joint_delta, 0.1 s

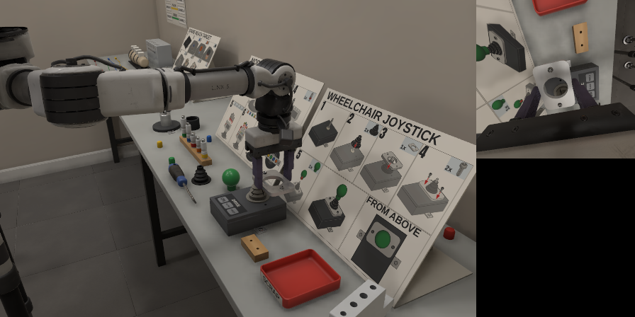R joints 86 97 -96 87 98 -85 -80, 660 -384 119, 0 1 -100, -98 17 0, 61. Torso joints 654. Base. Camera 172 -988 541, 50 75 -43, 82 -57 -4

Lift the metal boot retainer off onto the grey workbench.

R486464473398479522412490 B500500500
